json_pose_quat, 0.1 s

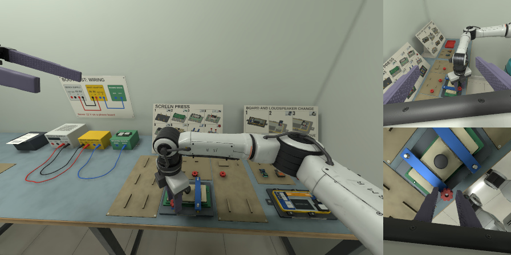R 435 12 61, 0 0 -100, -89 -45 0, 40. L 462 217 471, 12 -92 -38, -99 -14 3, 128. Base. Camera 160 -12 506, 87 -12 -48, -13 -99 0
{"right": {"position": [0.435, 0.012, 0.061], "rotation": [0.001, 0.851, -0.525, 0.001], "gripper": 0.040}, "left": {"position": [0.462, 0.217, 0.471], "rotation": [0.374, 0.634, -0.539, 0.409], "gripper": 0.128}, "base": [0.000, 0.000, 0.000]}

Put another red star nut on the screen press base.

{"right": {"position": [0.437, 0.009, 0.086], "rotation": [0.001, 0.855, -0.518, 0.001], "gripper": 0.043}}
